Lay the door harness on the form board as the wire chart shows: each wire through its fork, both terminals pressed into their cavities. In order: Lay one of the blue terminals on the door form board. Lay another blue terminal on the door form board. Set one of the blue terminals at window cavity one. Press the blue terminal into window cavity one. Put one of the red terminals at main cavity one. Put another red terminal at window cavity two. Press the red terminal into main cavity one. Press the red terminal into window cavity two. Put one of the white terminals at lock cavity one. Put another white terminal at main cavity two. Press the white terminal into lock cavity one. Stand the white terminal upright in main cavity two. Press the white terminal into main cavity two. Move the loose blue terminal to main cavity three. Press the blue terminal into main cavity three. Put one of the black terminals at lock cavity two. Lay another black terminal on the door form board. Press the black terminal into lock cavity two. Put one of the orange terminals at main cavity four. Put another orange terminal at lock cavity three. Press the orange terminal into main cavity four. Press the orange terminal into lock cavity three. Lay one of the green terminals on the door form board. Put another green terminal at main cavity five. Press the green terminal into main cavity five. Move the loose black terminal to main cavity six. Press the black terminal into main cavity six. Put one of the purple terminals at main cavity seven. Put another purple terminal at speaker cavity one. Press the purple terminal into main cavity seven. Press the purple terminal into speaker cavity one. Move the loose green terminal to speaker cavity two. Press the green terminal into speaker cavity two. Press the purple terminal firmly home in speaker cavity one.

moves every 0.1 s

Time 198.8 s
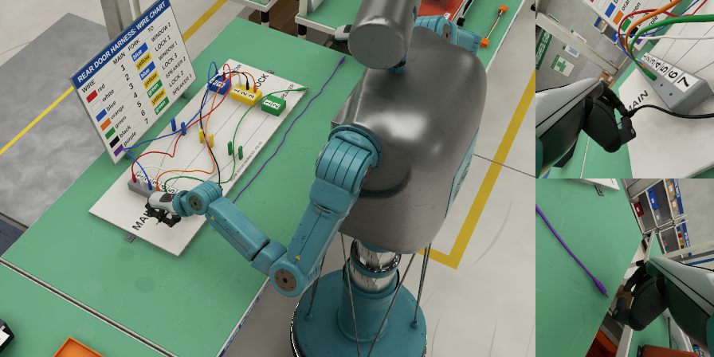C550 R562853689514593533412496548006t517532606i518562608m507544574e634795620 L426848507475597499587523457000t518465606i519445608m506456563e513820450

L503494509518496498500
L502494510519497497500
L502495510519498497500
L502496509519497497500
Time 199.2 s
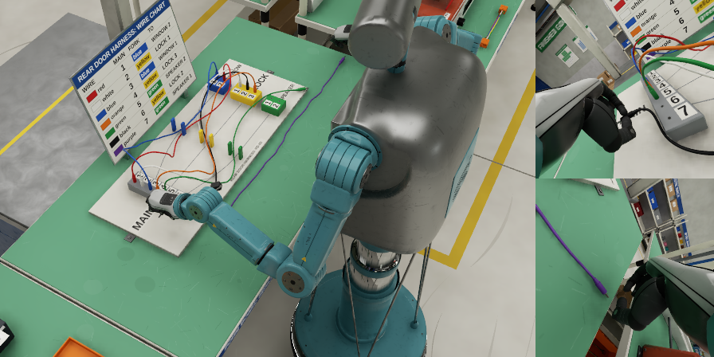C550 R562853689514593533412496548006t517532606i518562608m507544574e634795620 L427846512478594525590529468000t518465606i519445608m506456563e517821450

L503496509519496496500
L503497509518496496500
L503497509518496496500
L503498509518496495500
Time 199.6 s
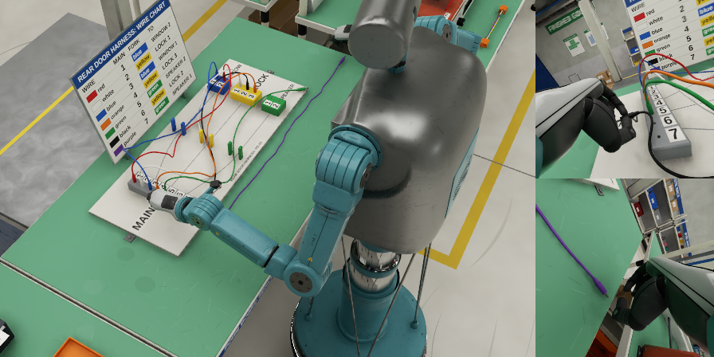C550 R562853689514593533412496548006t517532606i518562608m507544574e634795620 L429844517481586548593531482000t518465606i519445608m506456563e521823452

L503499509518495495500
L503500508518495494500
L504500508518496494500
L504500507518496493500
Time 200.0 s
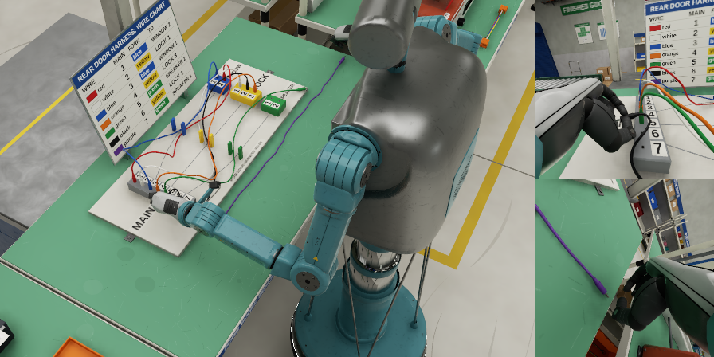C550 R562853689514593533412496548006t517532606i518562608m507544574e634795620 L430843521484572568597525495000t518465606i519445608m506456563e525824454

L504502507518496492500
L504503507517497492500
L504503508517498492500
L504503508517499491500
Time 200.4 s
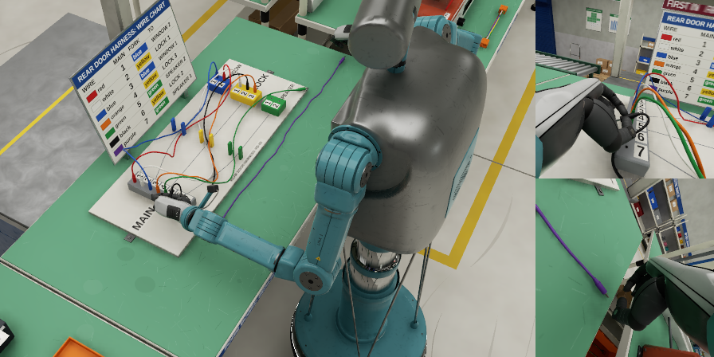C550 R562853689514593533412496548006t517532606i518562608m507544574e634795620 L432843525489554583599514504000t518465606i519445608m506456563e526824454

L504505508517499491500
L503505508517499491500
L502504506513500493500
L501502504506500496500
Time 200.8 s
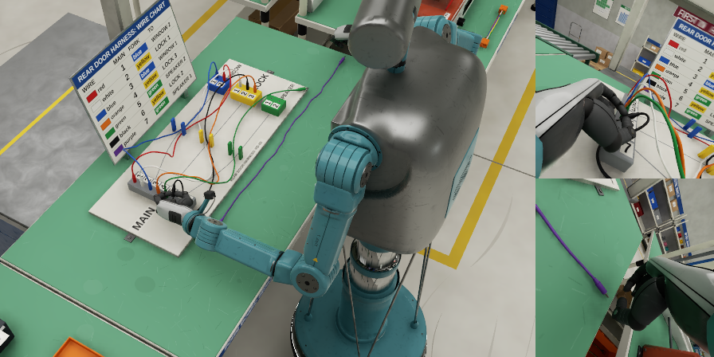C550 R562853689514593533412496548006t517532606i518562608m507544574e634795620 L433845528493537593600501507000t518465606i519445608m506456563e525823452

hold
hold
hold
L499495496498501501500
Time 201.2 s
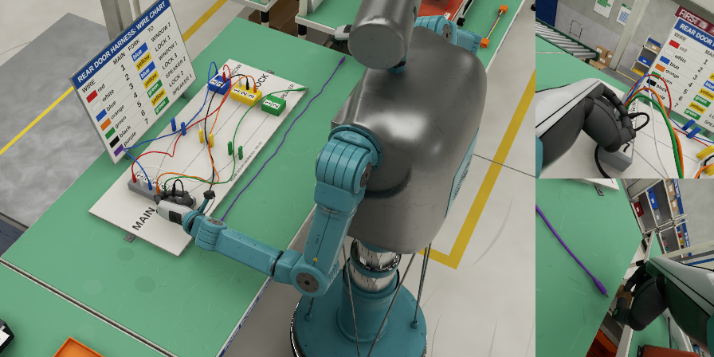C550 R562853689514593533412496548006t517532606i518562608m507544574e634795620 L433844528494537593600501507000t518465606i519445608m506456563e525823452

L497489492496502501500
L496489489492504502500
L496493488489505503500
L496497488486506504500
